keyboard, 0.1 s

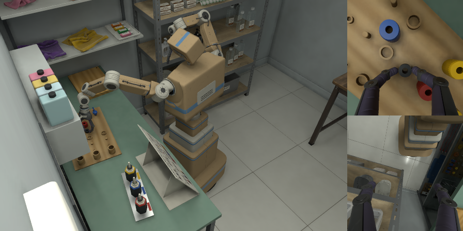R 0 1162 1891, 0 100 0, -68 0 -73, 126, tips 0 -74 146, 0 74 147. L -584 1371 1342, -6 98 -20, -95 0 32, 30, tips 0 23 146, 0 -23 147. Base. Camera 1400, 0 68 73, 100 1 0

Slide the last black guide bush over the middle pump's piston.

L> x19
